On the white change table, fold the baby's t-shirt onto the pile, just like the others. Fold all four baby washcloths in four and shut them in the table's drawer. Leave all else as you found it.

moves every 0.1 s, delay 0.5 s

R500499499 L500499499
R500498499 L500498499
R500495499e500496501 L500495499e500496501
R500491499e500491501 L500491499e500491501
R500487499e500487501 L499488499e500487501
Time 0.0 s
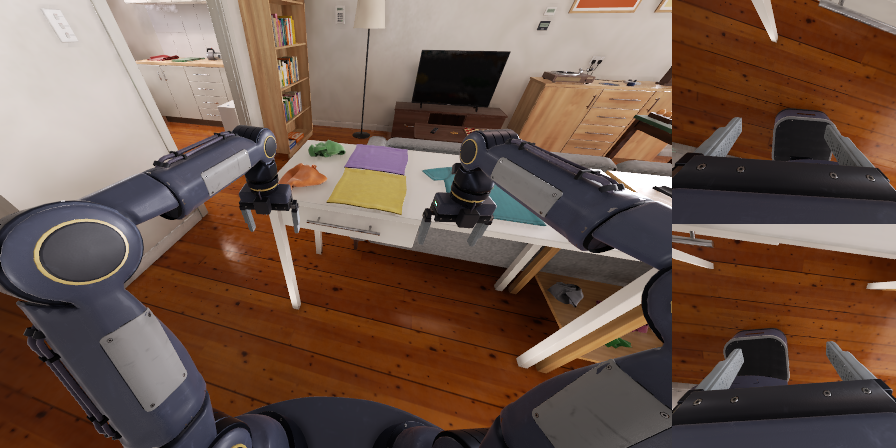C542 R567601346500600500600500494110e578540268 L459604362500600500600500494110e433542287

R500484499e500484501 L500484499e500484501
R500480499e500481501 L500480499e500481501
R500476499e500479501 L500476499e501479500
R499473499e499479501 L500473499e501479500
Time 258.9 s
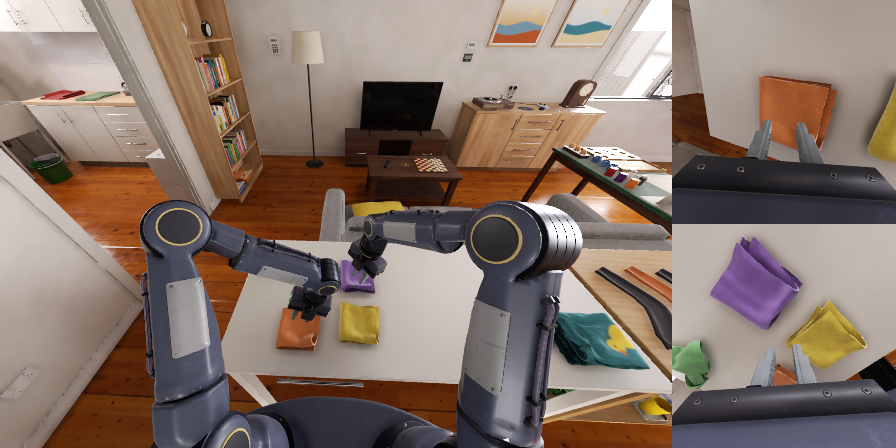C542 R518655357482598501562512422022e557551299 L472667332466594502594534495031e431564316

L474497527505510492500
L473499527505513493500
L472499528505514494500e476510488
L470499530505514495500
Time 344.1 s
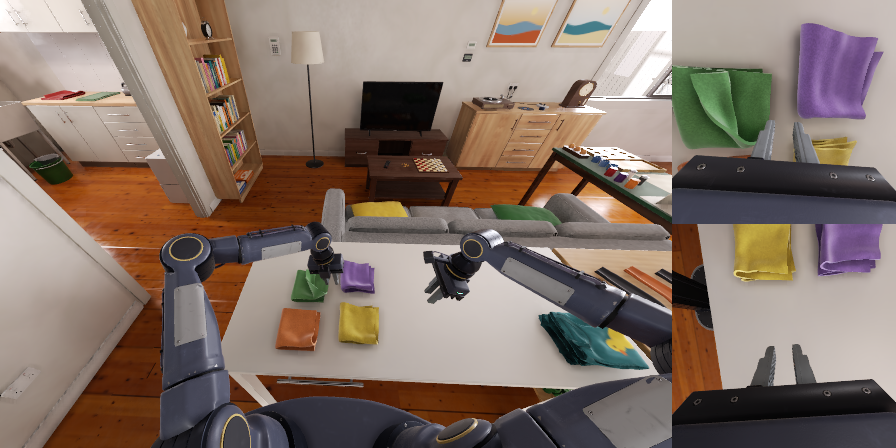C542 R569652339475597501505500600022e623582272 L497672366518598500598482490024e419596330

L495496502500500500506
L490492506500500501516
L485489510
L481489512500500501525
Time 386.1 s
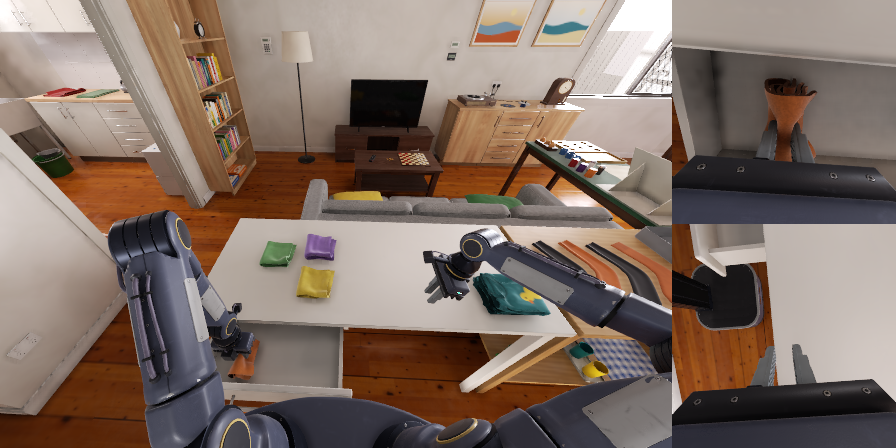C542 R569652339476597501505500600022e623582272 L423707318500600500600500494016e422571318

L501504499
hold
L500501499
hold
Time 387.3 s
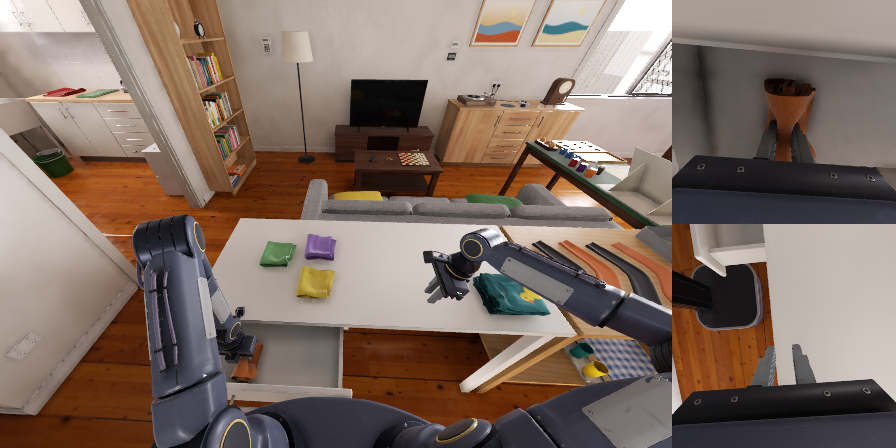C542 R569652339476597501505500600022e623582272 L423712318500600500600500494029e424576322

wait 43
L500500500500500500514
hold
L500500499500500500528
L499501499
L499501499500500500540
L500500499500500500540
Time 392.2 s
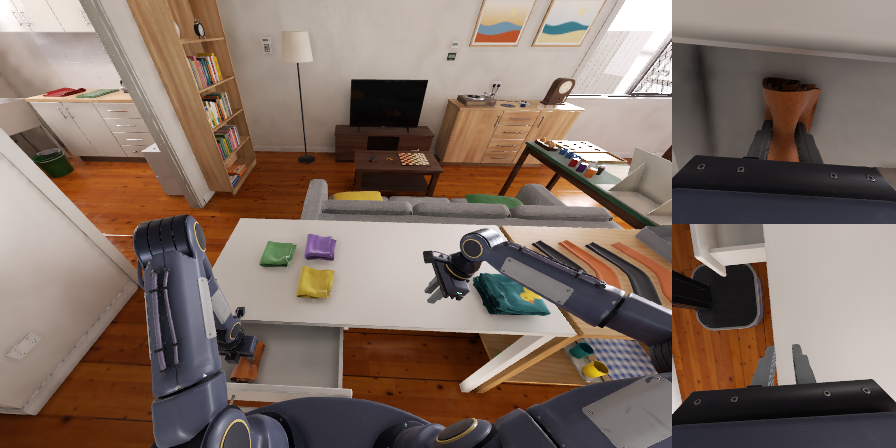C542 R569652339476597501505500600022e623582272 L423713319500600500600500494030e424576323

L500500499500500500540
L500500499500500500538
hold
hold
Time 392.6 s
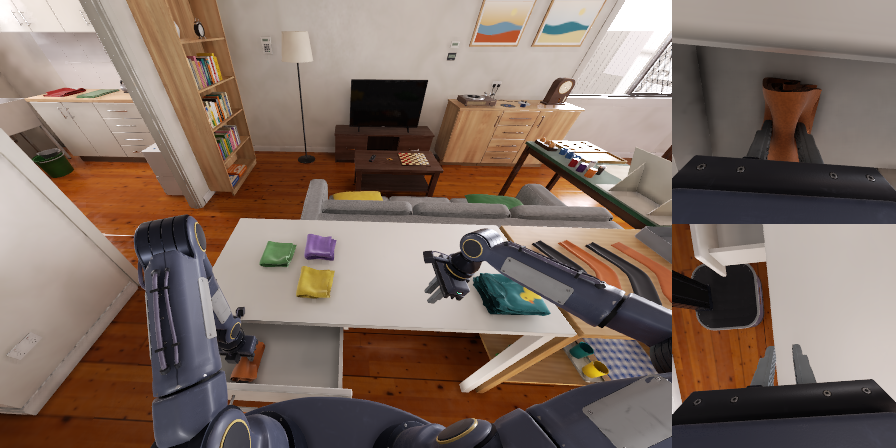C542 R569652339476597501505500600022e623582272 L423713318500600500600500494030e424576323

L500500500500500500508
hold
hold
L499499499
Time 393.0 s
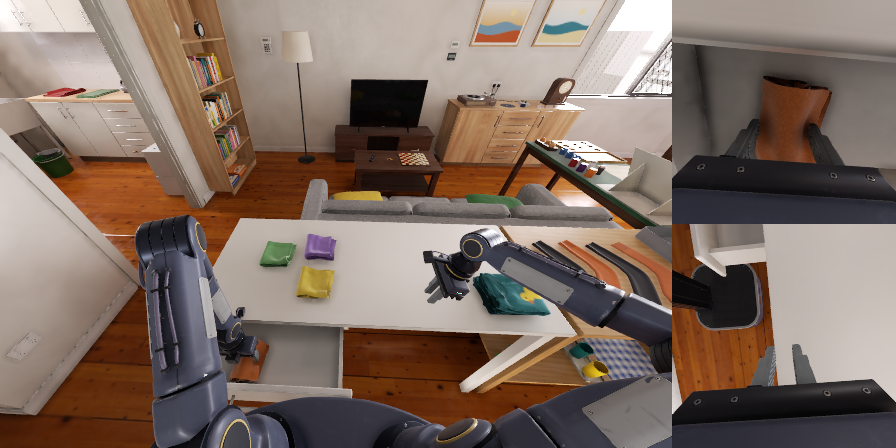C542 R569652339476597501505500600022e623582272 L423713318500600500600500494072e424576323

hold
hold
hold
hold
L501500498501499500489
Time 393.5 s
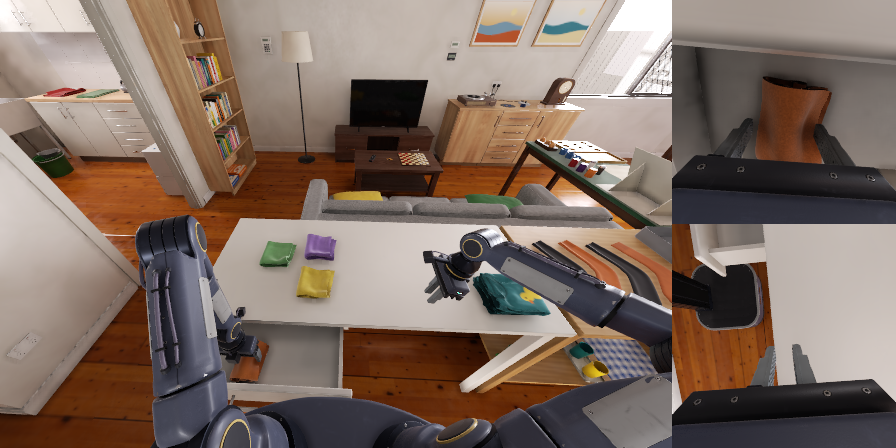C542 R569652339476597501505500600022e623582272 L423713319500600499600500494080e424576323

L503502498501499500481
L502504498
L501505498500500501480
L500506498
L500507499
L500507499
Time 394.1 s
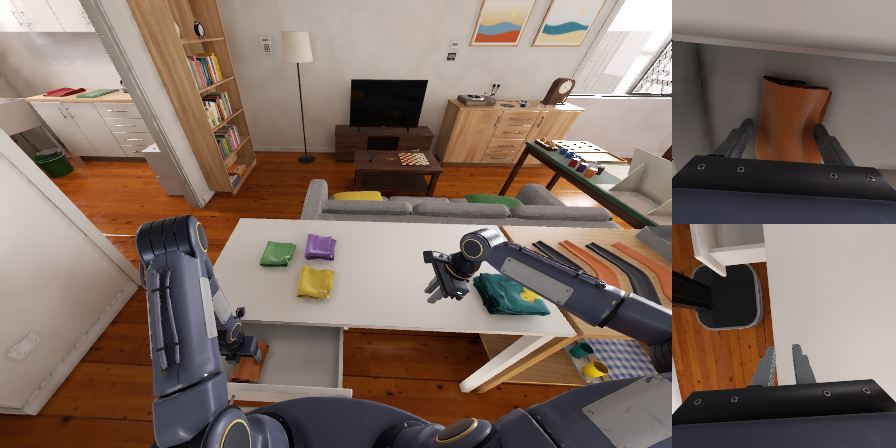C542 R569652339476597501505500600022e623582272 L424714318500600500600500495080e425577324

L500505499
L500503499
hold
hold
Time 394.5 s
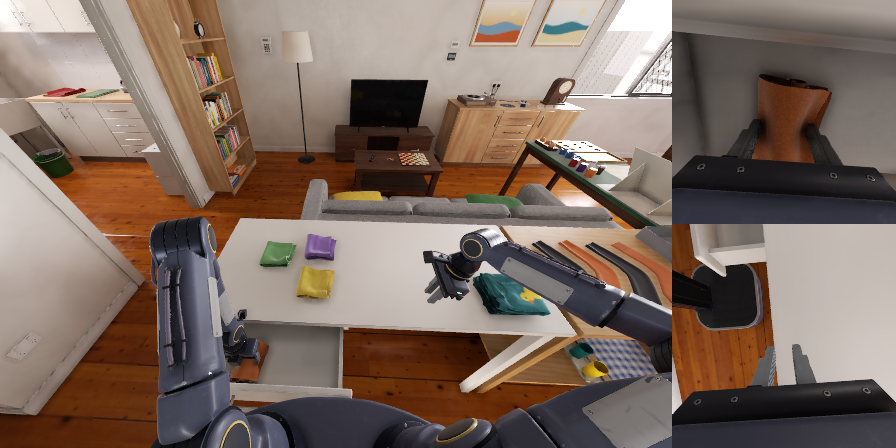C542 R569652339476597501505500600022e623582272 L424717318499600500600501495060e427580326

hold
hold
hold
hold
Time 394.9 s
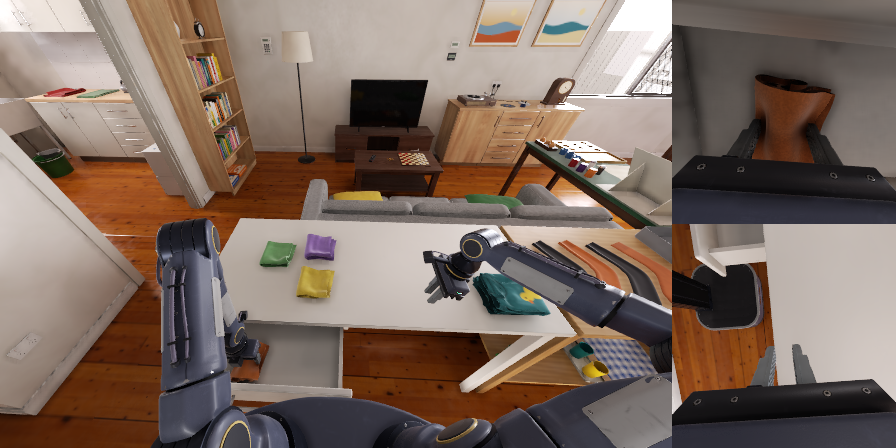C542 R569652339476597501505500600022e623582272 L424718318499600500600501495060e428581327

hold
hold
hold
hold
L500501499500500499506
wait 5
L499501499500500500506
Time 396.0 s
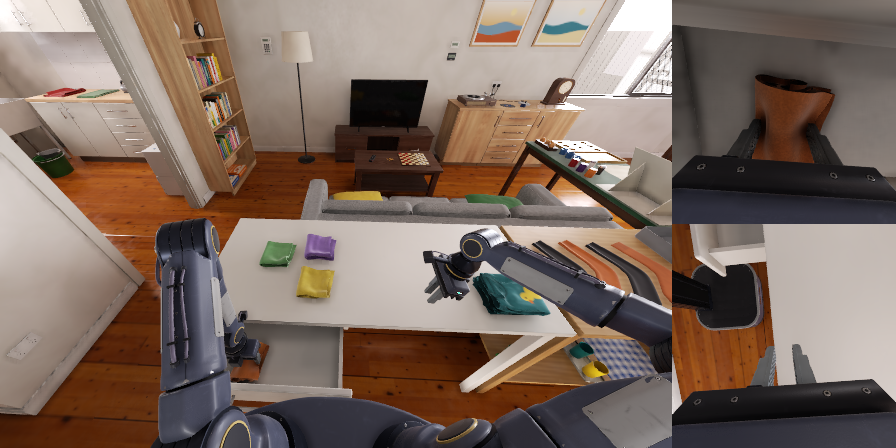C542 R569652339476597501505500600022e623582272 L424717318500600500600500495060e427581327

hold
L500501499500500500506
L499501499
L499501499500500500506
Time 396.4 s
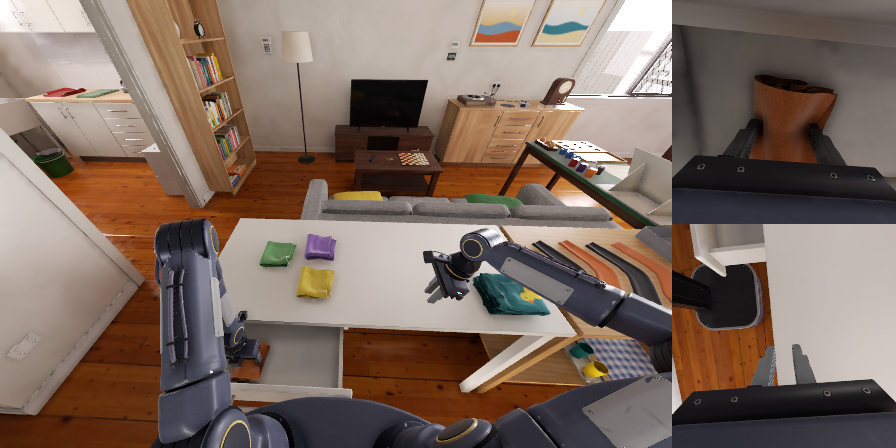C542 R569652339476597501505500600022e623582272 L424718318500600500600500495066e427581327

hold
L500501500500501500506
hold
L499501499
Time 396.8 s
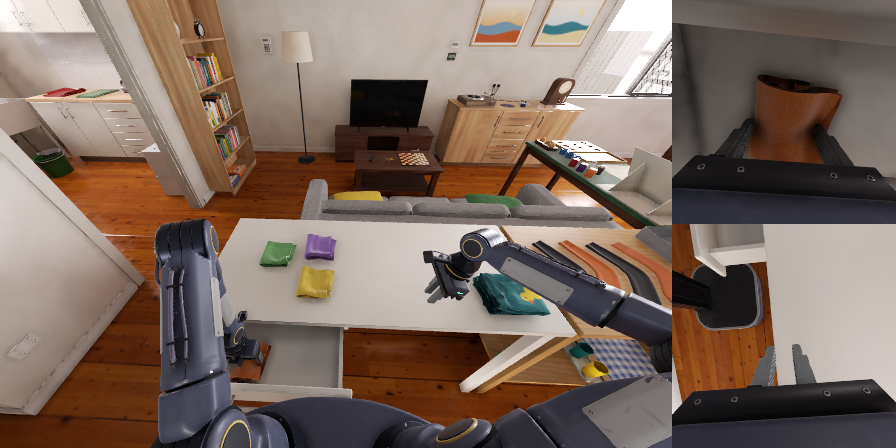C542 R569652339476597501505500600022e623582272 L424718318500600500600500495078e427582327

L499501499
hold
hold
L499502499
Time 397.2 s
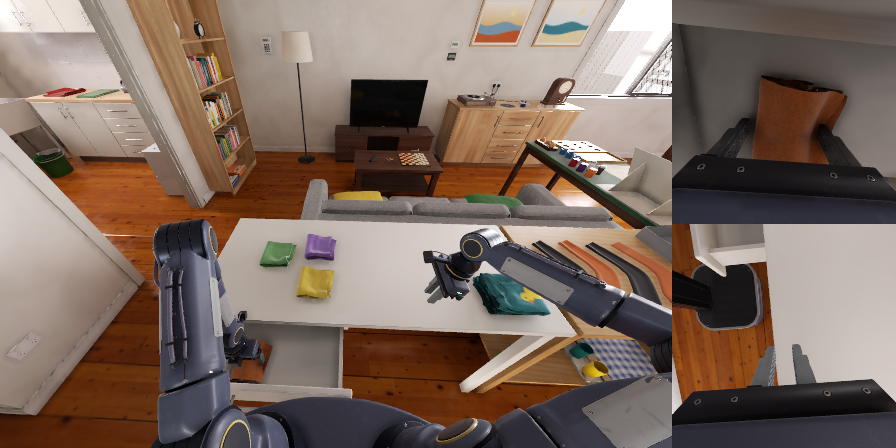C542 R569652339476597501505500600022e623582272 L424718318500600500600500495090e426582327

hold
hold
hold
L499497499500500500500
L499494499
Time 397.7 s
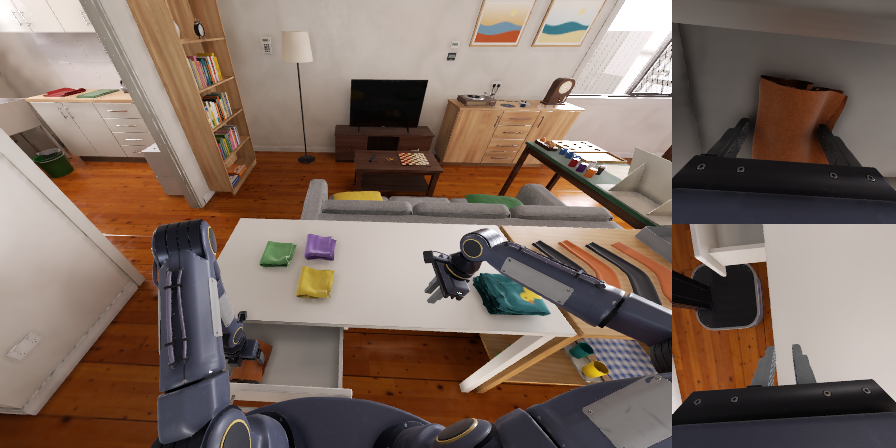C542 R569652339476597501505500600022e623582272 L424718318500600500600500494090e426582327

L500491499500500499500
L500488499500500498497
L502487498500500495500
L505487497500500492494
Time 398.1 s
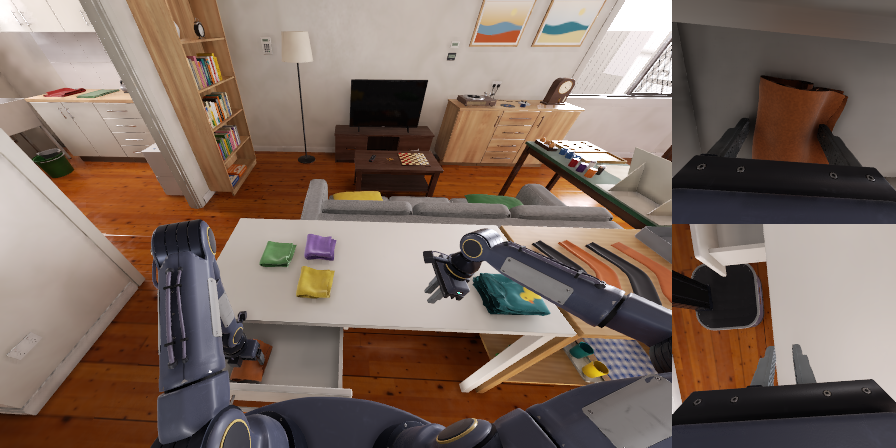C542 R569652339476597501505500600022e623582272 L424718318501600500600499494090e425581326

L507489496499500491500
L508491497499500491496
L510496497500500492500
L512501496500500493500
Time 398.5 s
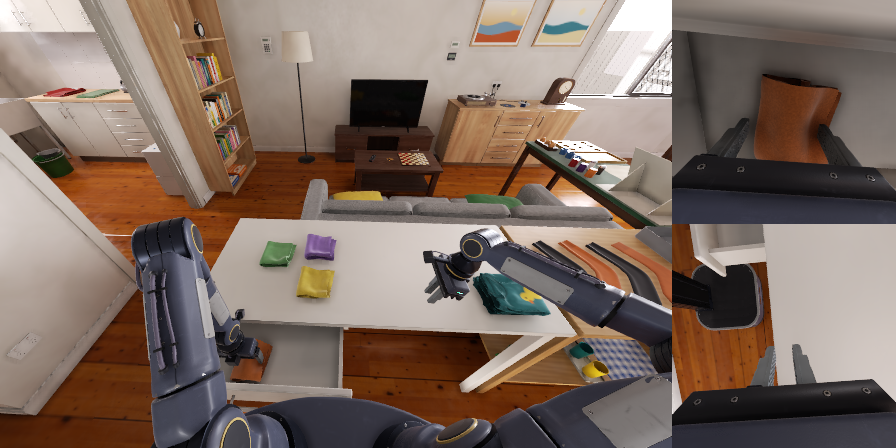C542 R569652339476597501505500600022e623582272 L424713317505600500600495494090e418576320

L509505497500500495500
L504508499
L502509499
L500508499
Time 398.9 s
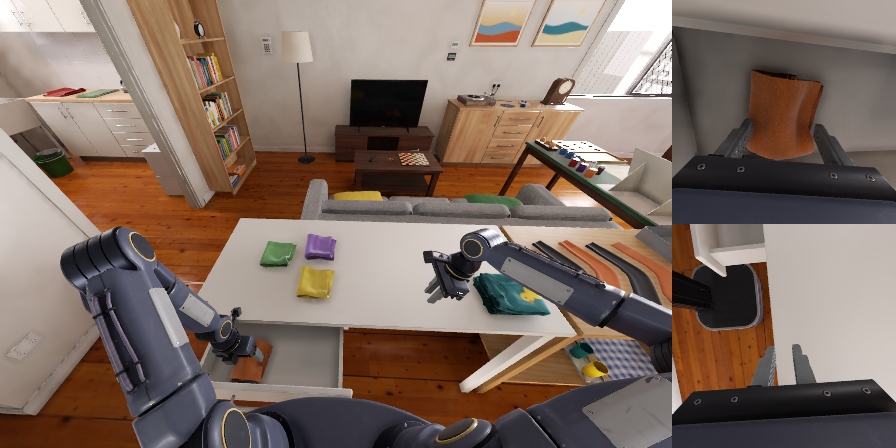C542 R569652339476597501505500600022e624582272 L428710316517598499598483495080e403575310

L500505499
hold
hold
hold
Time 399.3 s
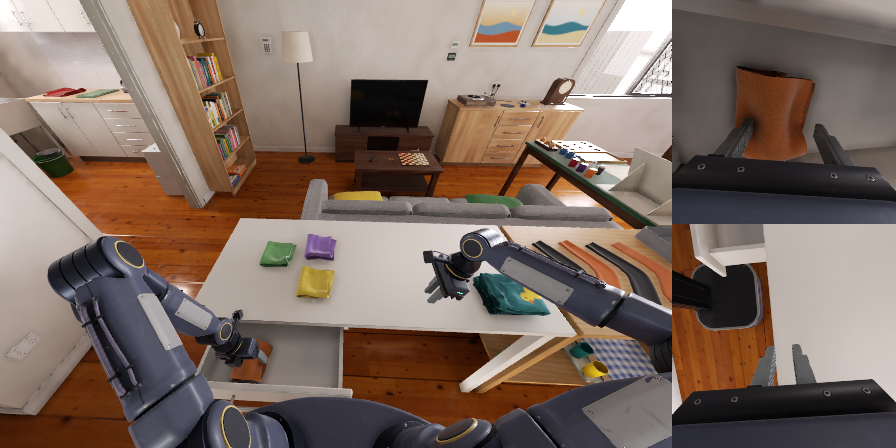C542 R569652339476597501505500600022e624582272 L431713316522598499597478495080e400580310

hold
L499501499
hold
hold
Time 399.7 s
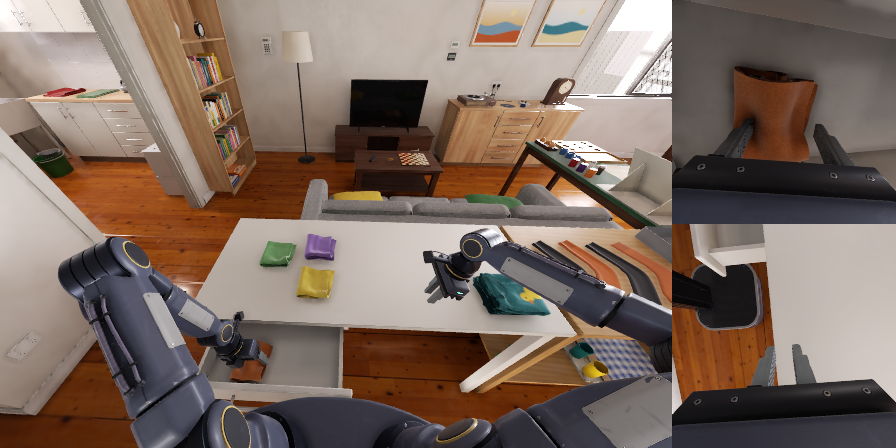C542 R569652339476597501505500600022e623582272 L431714316522598499597478495080e400581311

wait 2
L498500500
L496501500
L494501500
L494500499
L494500499
L494501499
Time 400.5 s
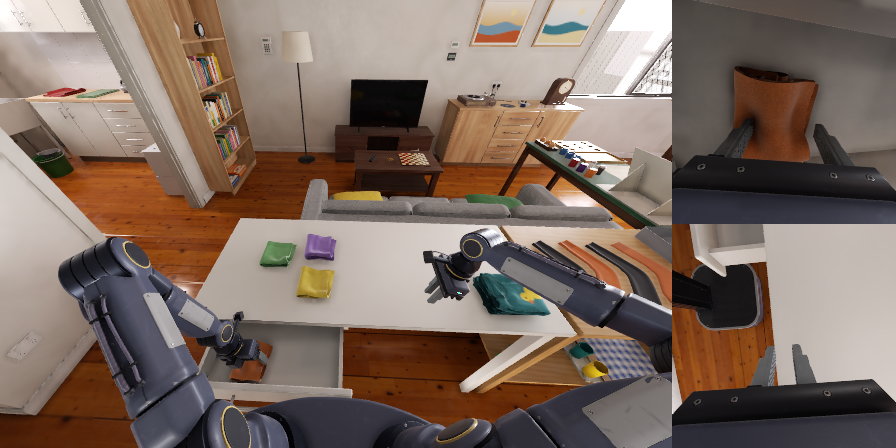C542 R569652339476597501505500600022e623582272 L430714316522598499598478495080e400581311

L494501500
L494500500
L494500500
L494501499
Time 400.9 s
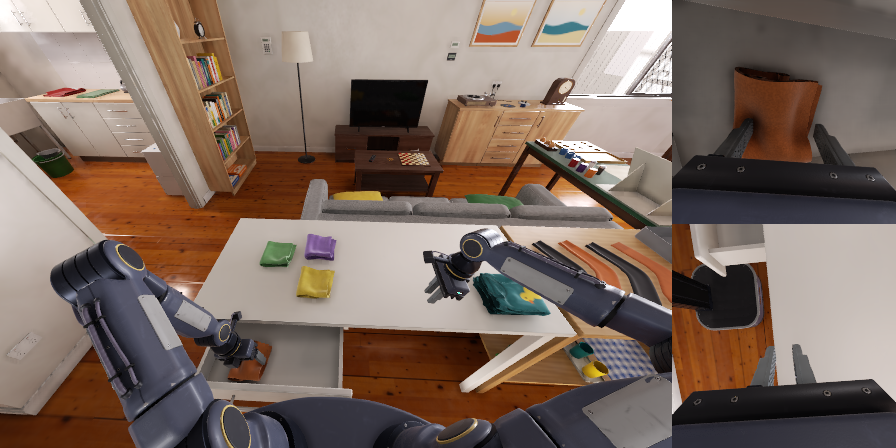C542 R569652339476597501505500600022e623582272 L428714316522598499597478495080e397581309

L494501499
L494500499
L494500500
L495501500
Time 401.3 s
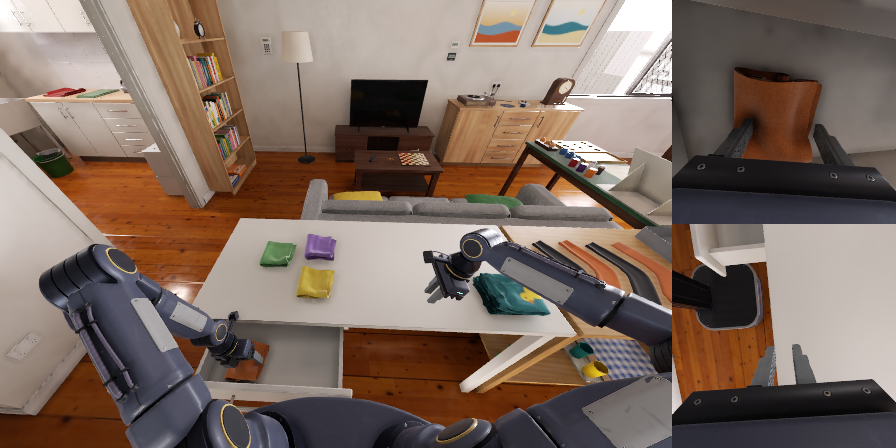C542 R569652339476597501505500600022e623582272 L425715316521598499598478495080e395582307

L495501500
L494501499
L494501499
L495500499
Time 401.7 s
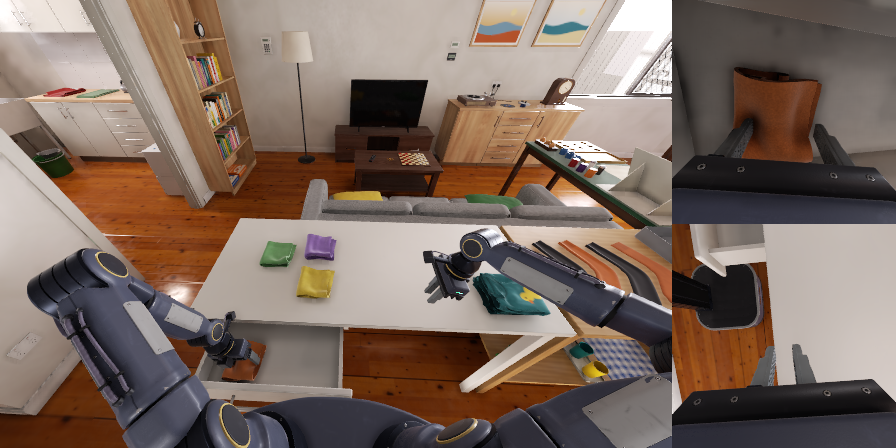C542 R569652339476597501505500600022e623582272 L422715316522598499598478495080e393582304

L497500499
L499501499
hold
L500501500
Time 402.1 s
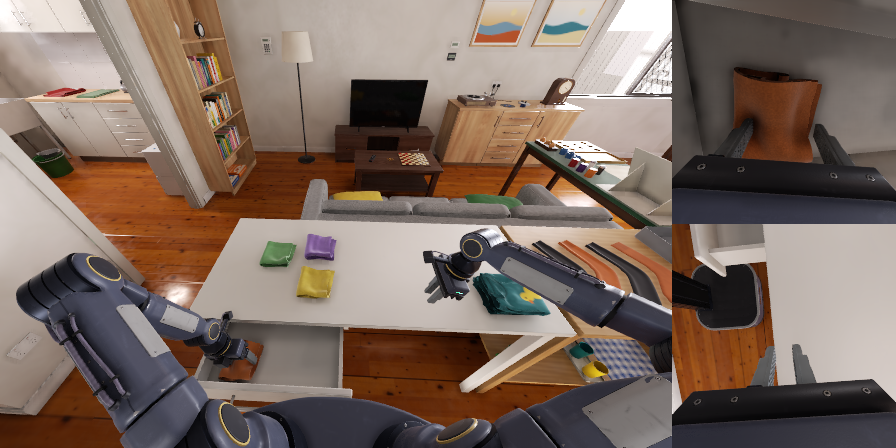C542 R569652339476597501505500600022e624582272 L420715316521598499598479495080e391582302

hold
hold
L500497499
L499494500500500500496
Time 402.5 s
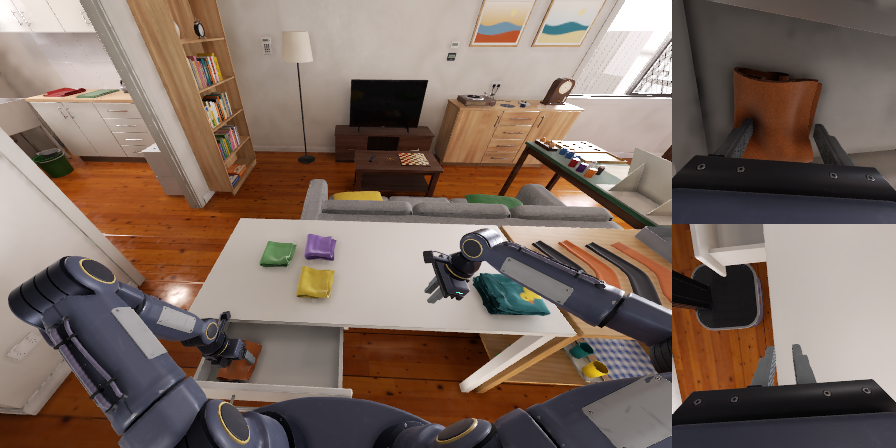C542 R569652339476597501505500600022e623582273 L419715316521598499598479495080e390582302

L499492500
L498492500500501500490
L496494501500501501500
L494497502500500502491
L491499501500500502500
L488499501500500502493
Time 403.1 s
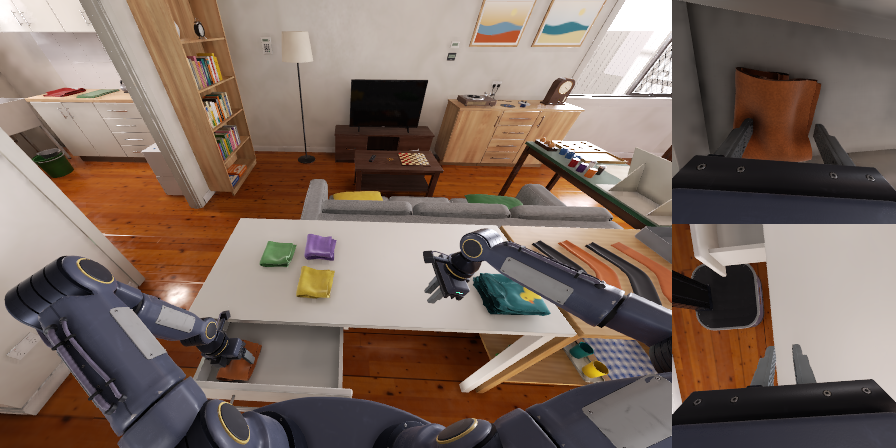C542 R569652339476597501505500600022e624582272 L419713316521598499598479495080e390580300

L487499502500500502500
L488500502501500502494
L489502502501500502500
L489503502500500502495
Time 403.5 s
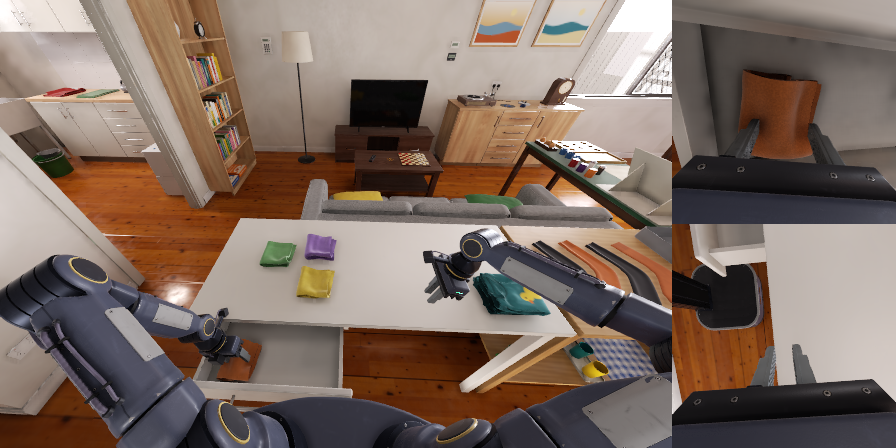C542 R569652339476597501505500600022e624582272 L416711317519598499598481494064e391579299

L492505501
L495508500500500501500
L498509500
L499509500
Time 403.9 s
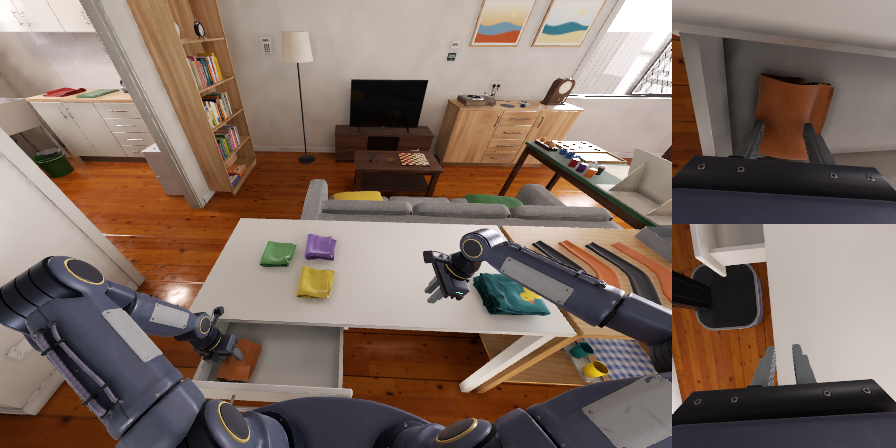C542 R569652339476597501505500600022e624582272 L411711318516599499599484494051e390579298

L500508499
L500507499
hold
hold
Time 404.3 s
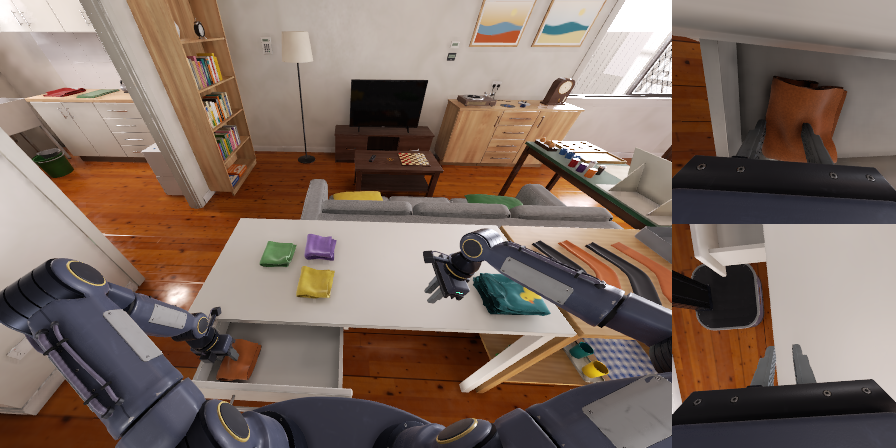C542 R569652339476597501505500600022e624582272 L408714319515599499599485494046e389582300

L500502500
hold
hold
hold
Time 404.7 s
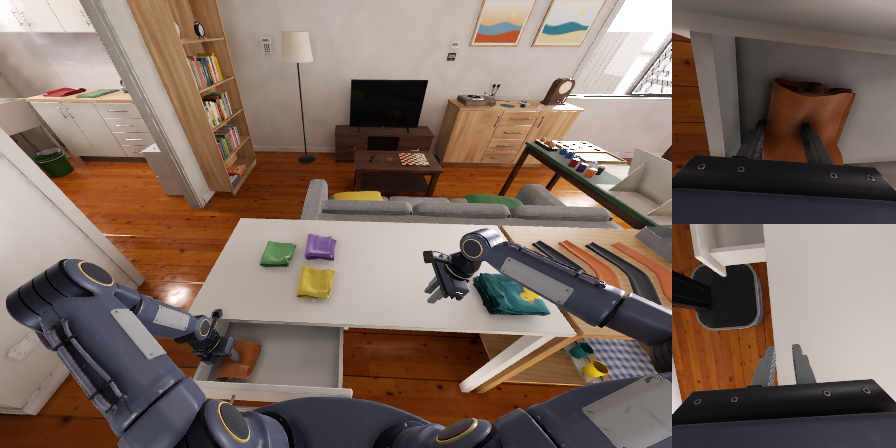C542 R569652339476597501505500600022e624582273 L408717319515599499599485494046e389584301

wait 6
L500502500500500501494
hold
hold
hold
hold
hold
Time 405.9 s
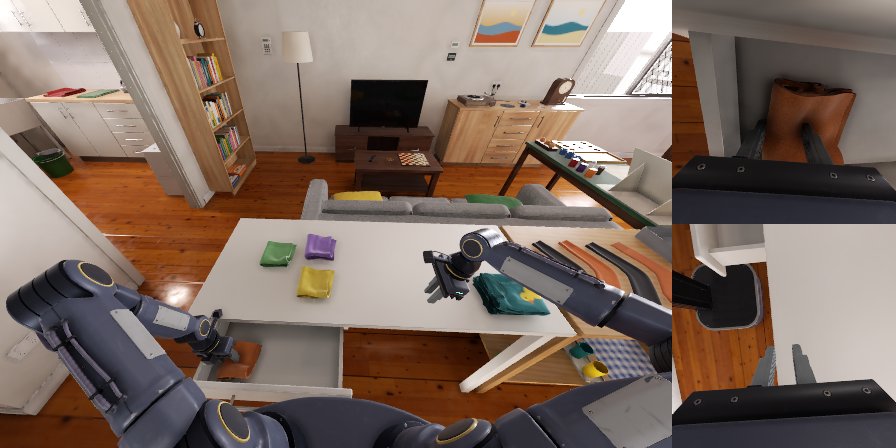C542 R569652339476597501505500600022e624582273 L408717319515599499599485494046e389584301

L499502499501499501494
hold
L499502499500500500494
hold
L498502499500500501493
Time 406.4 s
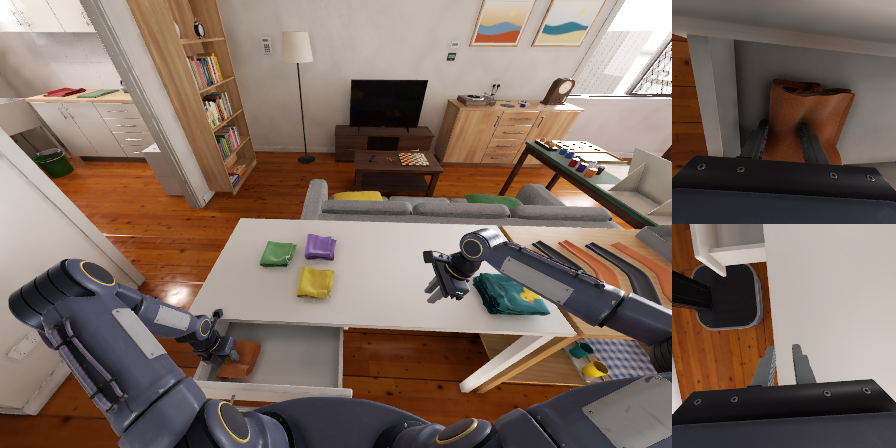C542 R569652339476597501505500600022e623582273 L408717319515599499599485494040e389584301

hold
L499502499500500501494
hold
L499502499500500501493
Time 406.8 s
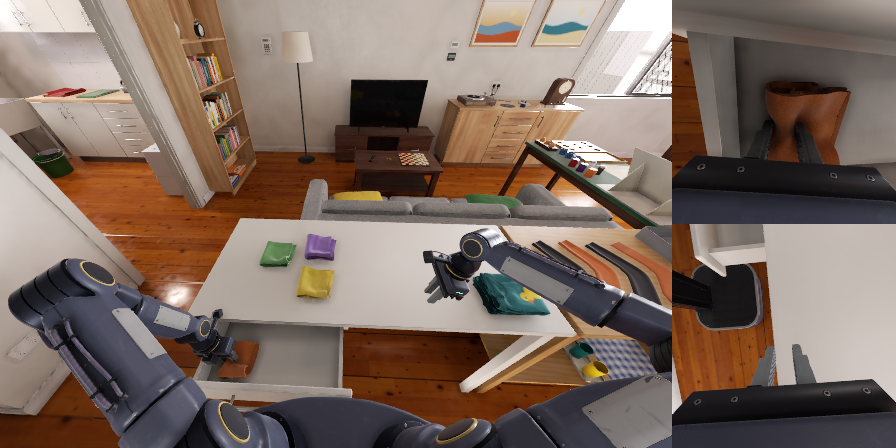C542 R569652339476597501505500600022e623582273 L409717319515599499599485494030e389584301

hold
L498503499500500500492
L498503499500500500492
L498502499500500501494
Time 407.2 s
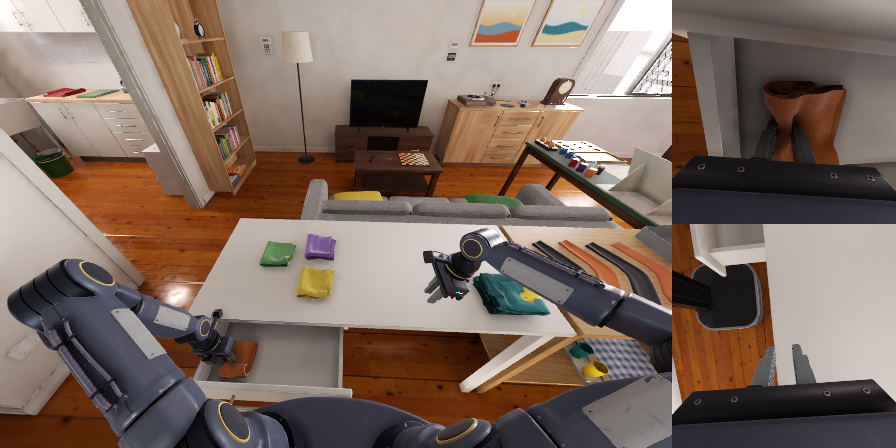C542 R569652339476597501505500600022e623582273 L408717319515599499599485494019e389584301

L499502499500500501494
L499503499500500500494
hold
L499502499
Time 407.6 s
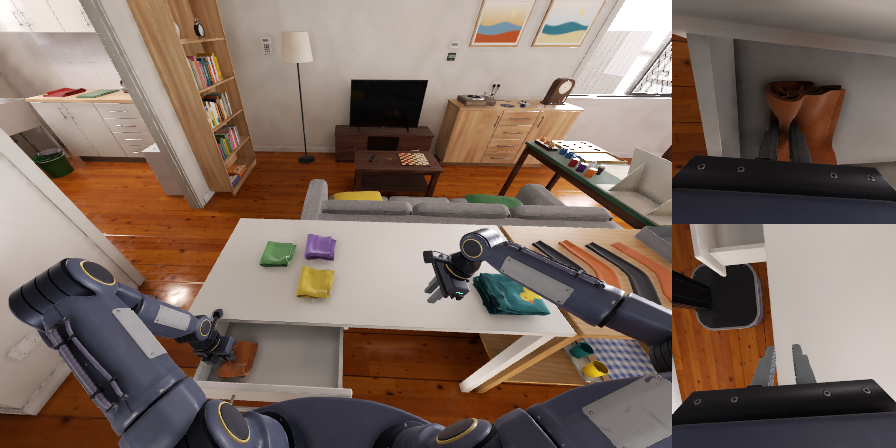C542 R569652339476597501505500600022e623582273 L408717319515599499599485494012e389584301

hold
hold
hold
L500497499
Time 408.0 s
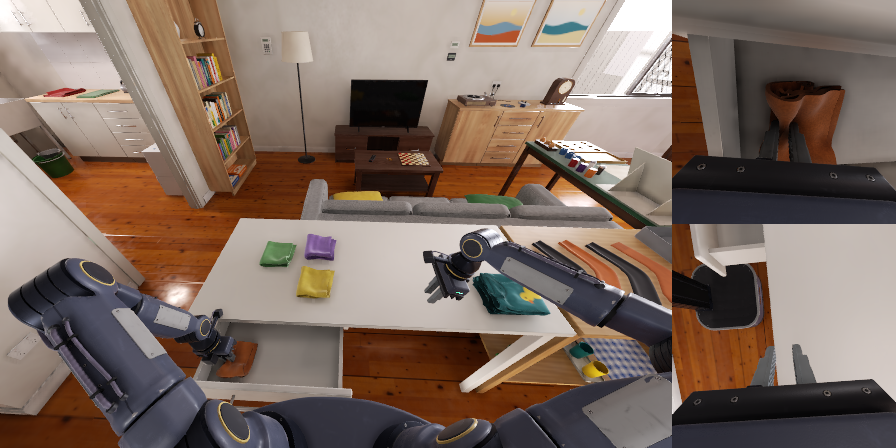C542 R569652339476597501505500600022e623582273 L408717319515599499599485494012e389584301

L500493499
L502488499500499501500
L504484500
L505482500
L506482499
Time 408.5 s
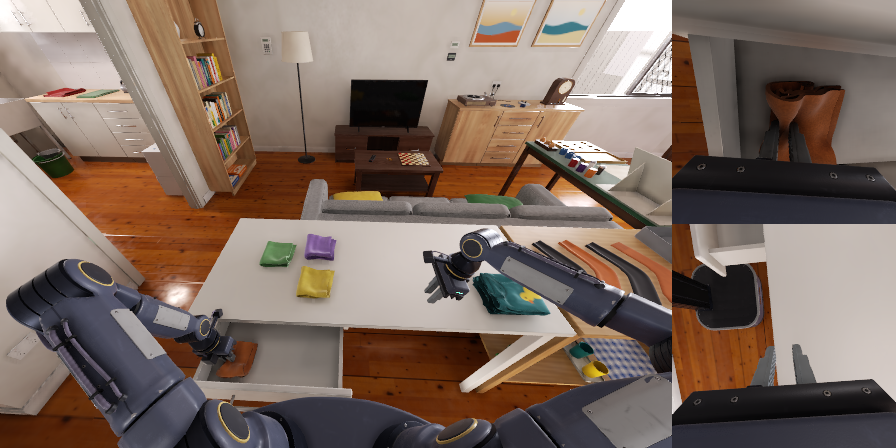C542 R569652339476597501505500600022e623582273 L409716319515599499599485494011e389583301

L507482499501500499500
L509482499
L509483499500500498500
L509483499
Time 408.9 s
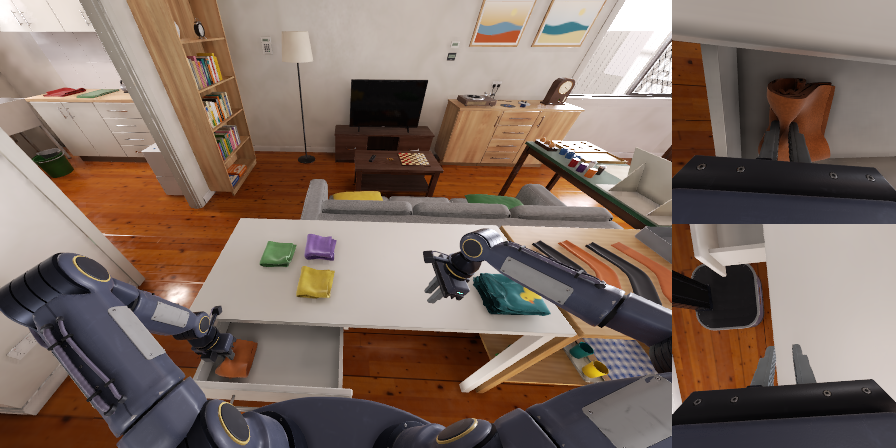C542 R569652339476597501505500600022e624582272 L410710319514599499599486495011e392577299

L509484499500500498500
L511484499500500498500
L511484499500500498500
L511485499500500498500
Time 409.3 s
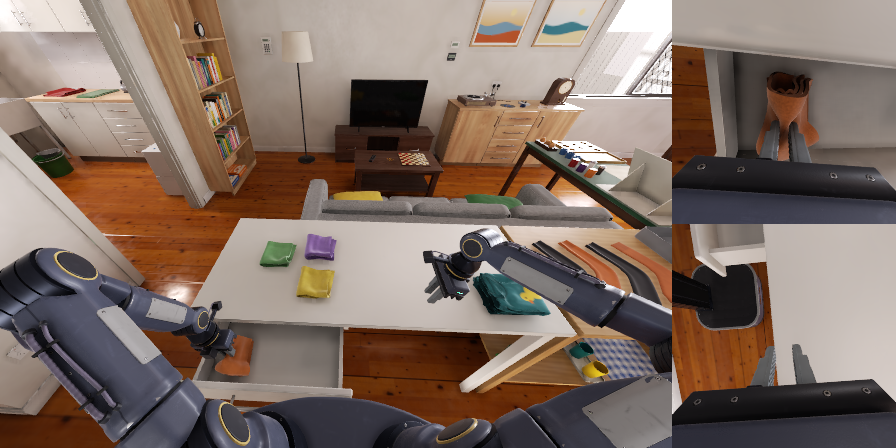C542 R569652339476597501505500600022e624582272 L413702319515599500599485495011e394570295

L511485498500500498500
L511485498500500498500
L511489499500500498500
L508492499
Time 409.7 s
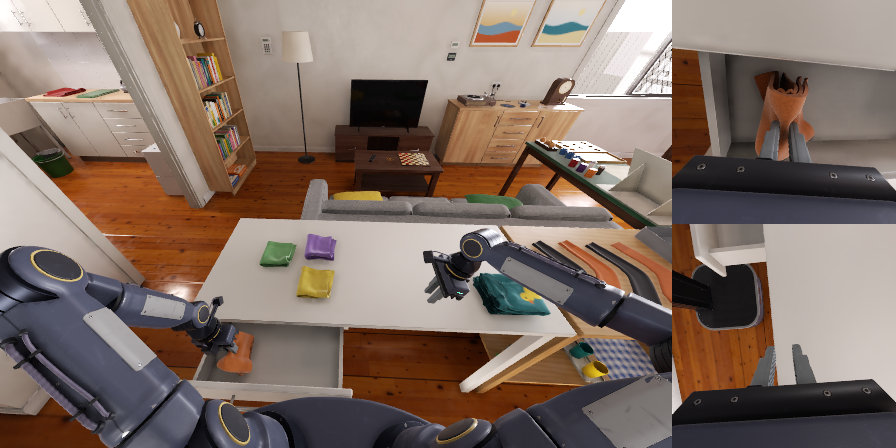C542 R569652339476597501505500600022e624582272 L418695319517599500598483495011e396565291

L504495499
L502498499500500499500
hold
L500500499
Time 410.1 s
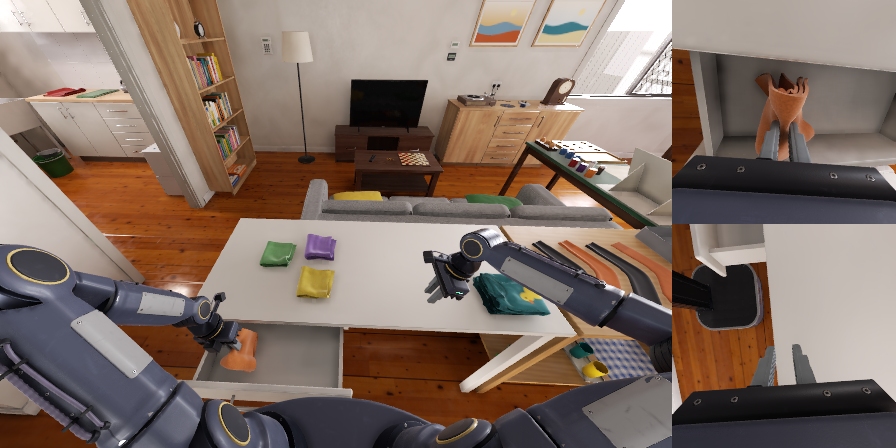C542 R569652339476597501505500600022e623582273 L422689319519598500598481495011e398561288

L500500499500500499500
hold
hold
hold
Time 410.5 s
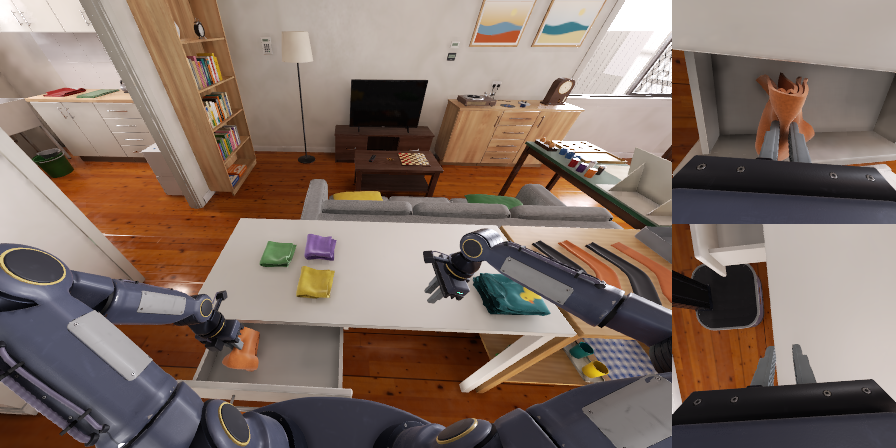C542 R569652339476597501505500600022e624582272 L424688319520598499598480495011e399560287

hold
hold
hold
hold
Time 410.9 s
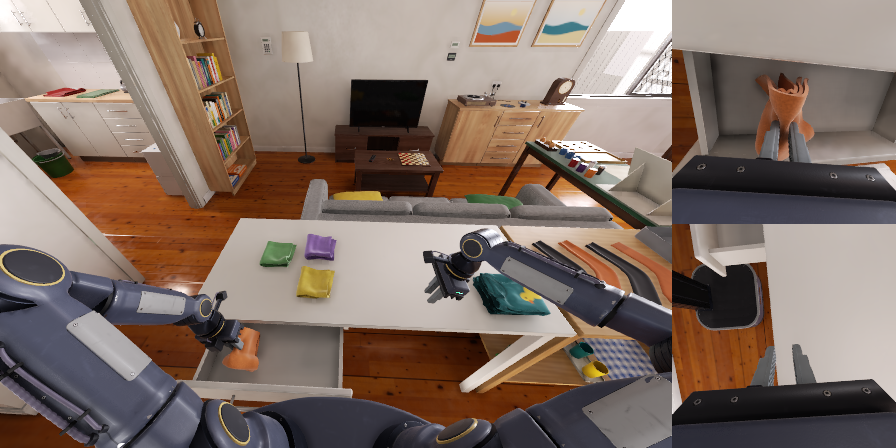C542 R569652339476597501505500600022e624582272 L424688319520598499598480495011e398560287

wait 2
L506498499500500498500
L514496499500500495500
L522495499499500493500
L527494499499500491500
L529495499500501491500
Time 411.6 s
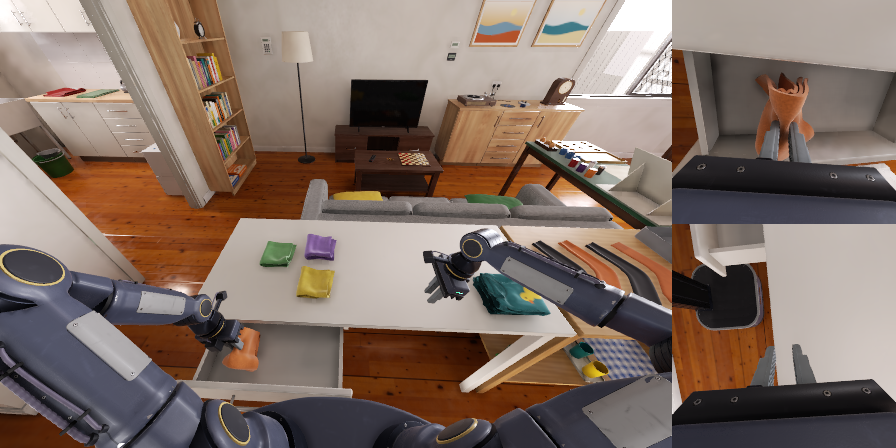C542 R569652339476597501505500600022e624582272 L424688319520598499598480495011e398560287

L529496498500501491500
L529497498499500490500
L530497498499500490500
L530498498500500491500
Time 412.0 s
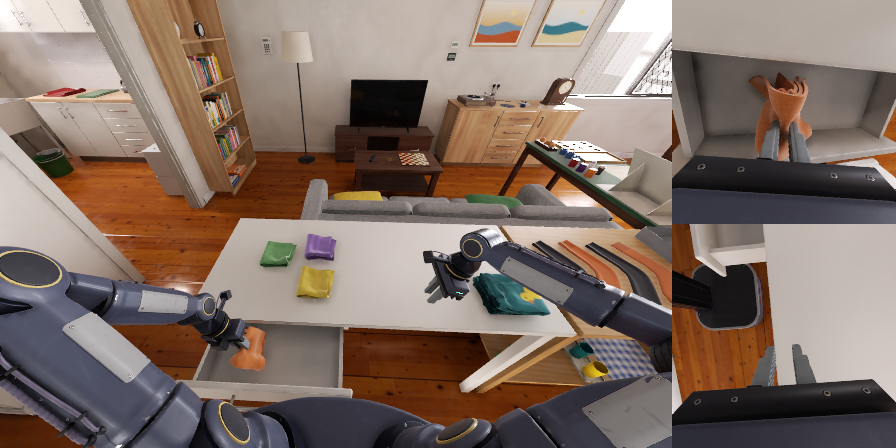C542 R569652339476597501505500600022e624582272 L432686318529596498596471495011e397561287

L531499497500500490500
L531499498500500490500
L529499498500500490500
L526501498500500490500
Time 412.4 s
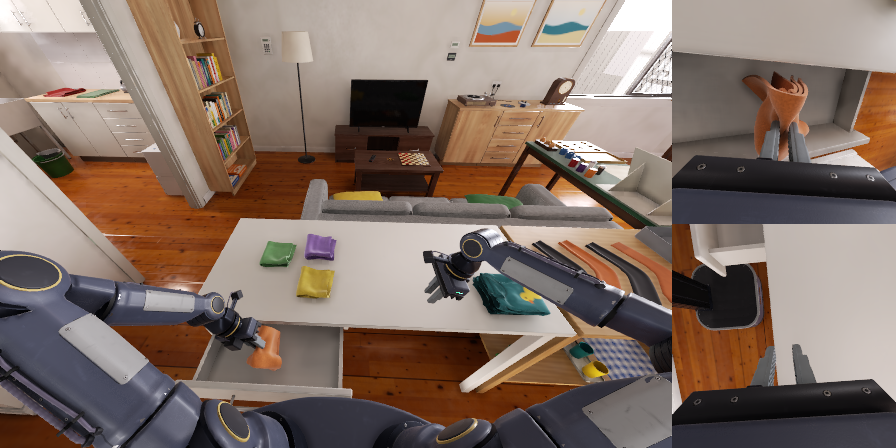C542 R569652339476597501505500600022e624582272 L447685318543590497590457495010e394565288

L521505498500500491500e486525507
L510513498500500494500e487527507
L499520499500500496500e486528505
L487520500e486524498
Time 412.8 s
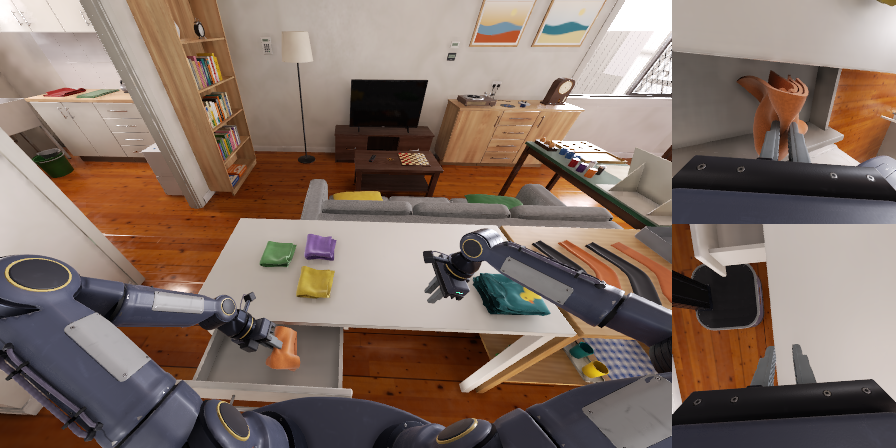C542 R569652339476597501505500600022e623582272 L459685317554584497584446495010e391571292

L479518500e487518492
L476514500500500501500e490510490
L475510500500500502500e492505489
L473508501500500502500
